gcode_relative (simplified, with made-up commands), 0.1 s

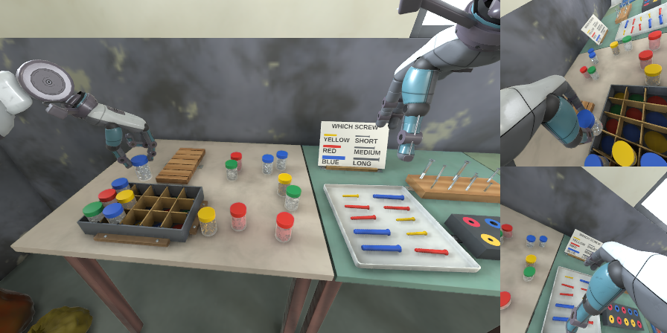R 670 -116 306, 0 0 -100, 100 0 0, 119, tips 21 -14 152, 30 130 154, 6 130 155. L 632 502 152, 0 0 -100, -85 52 0, 23, tips 22 -27 153, 23 -86 155, 9 -56 79. Camera 260 29 455, 79 27 -55, 32 -95 0

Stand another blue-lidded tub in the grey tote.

T2 G91 G1 X-7.4 Y5.2 Z1.0 A0.0 B0.0 C0.0 S7.9
